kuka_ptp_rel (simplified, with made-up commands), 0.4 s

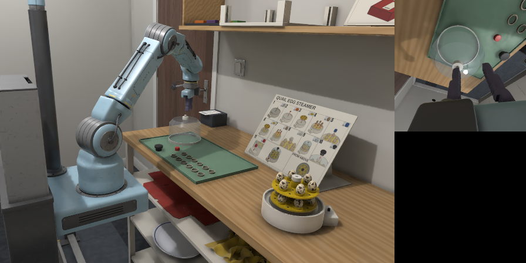R joints -15 37 21 83 -35 75 65, 563 264 182, -1 0 -100, -74 -67 1, 38. Torso joints 523. Base. Camera -208 -975 514, 53 80 -30, 84 -54 4

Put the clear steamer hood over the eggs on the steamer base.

PTP_REL {A1 -2.01, A2 4.17, A3 2.33, A4 -3.83, A5 -3.06, A6 0.54, A7 -2.83}
